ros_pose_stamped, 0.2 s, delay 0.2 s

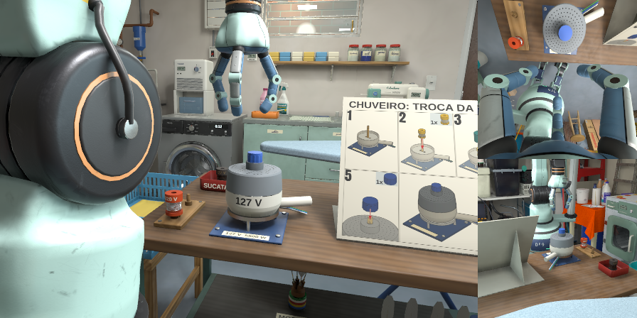R 311 60 1049, 1 0 -100, -11 -99 0, 70, tips 0 -43 146, 38 21 146, -37 22 147. Base. Camera -176 -263 1079, 81 54 -21, 56 -83 2
pose: {position: {x: 0.3113, y: 0.0596, z: 1.0488}, orientation: {x: -0.998, y: 0.055, z: -0.006, w: 0.000}}
gripper: {position: 0.0699}
thumb: {thumb_x: 0.0000, thumb_y: -0.0426, thumb_z: 0.1463}
index: {index_x: 0.0376, index_y: 0.0213, index_z: 0.1462}
middle: {middle_x: -0.0372, middle_y: 0.0216, middle_z: 0.1465}
base: {forward: 0.0000, left: 0.0000, turn_left: 0.000}

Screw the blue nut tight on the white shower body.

pose: {position: {x: 0.2900, y: 0.0557, z: 1.0574}, orientation: {x: -0.998, y: 0.056, z: -0.002, w: -0.001}}
gripper: {position: 0.0704}
thumb: {thumb_x: 0.0000, thumb_y: -0.0427, thumb_z: 0.1463}
middle: {middle_x: -0.0376, middle_y: 0.0220, middle_z: 0.1466}
base: {forward: 0.0001, left: 0.0001, turn_left: 0.000}
